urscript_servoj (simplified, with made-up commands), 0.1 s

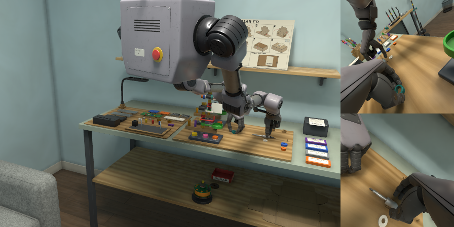R joints 34 -12 53 0 -52 -17, 658 -119 822, 0 0 -100, 94 35 0, 30, tips 15 24 125, 22 69 125, 5 69 125, -11 40 66, -27 38 59. L joints 43 -12 39 28 -72 -78, 597 43 807, 0 0 -100, -18 98 0, 19, tips 15 -27 124, 22 -62 125, 5 -61 125, -12 -43 56, -28 -40 51. Torso joints 591. Base. Camera -745 -732 1377, 69 65 -30, 69 -72 2
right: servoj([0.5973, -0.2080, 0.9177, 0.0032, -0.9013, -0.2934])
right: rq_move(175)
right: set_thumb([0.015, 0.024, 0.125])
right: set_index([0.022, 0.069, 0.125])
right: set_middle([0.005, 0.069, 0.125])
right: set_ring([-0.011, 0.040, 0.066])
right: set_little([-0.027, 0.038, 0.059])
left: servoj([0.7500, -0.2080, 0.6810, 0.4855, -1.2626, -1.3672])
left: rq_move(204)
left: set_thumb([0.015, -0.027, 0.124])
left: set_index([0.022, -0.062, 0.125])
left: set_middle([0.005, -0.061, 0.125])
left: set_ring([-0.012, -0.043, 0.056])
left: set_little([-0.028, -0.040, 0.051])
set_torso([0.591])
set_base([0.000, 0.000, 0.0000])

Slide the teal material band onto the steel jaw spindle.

right: servoj([0.6052, -0.2015, 0.8677, 0.0151, -0.8597, -0.3029])
right: rq_move(176)
right: set_thumb([0.015, 0.025, 0.125])
right: set_middle([0.005, 0.070, 0.125])
right: set_ring([-0.012, 0.040, 0.066])
right: set_little([-0.027, 0.039, 0.059])
left: rq_move(243)
left: set_thumb([0.016, -0.039, 0.122])
left: set_index([0.022, -0.057, 0.124])
left: set_middle([0.005, -0.054, 0.123])
left: set_ring([-0.012, -0.042, 0.056])
left: set_little([-0.027, -0.040, 0.051])
set_base([0.000, 0.000, 0.0002])
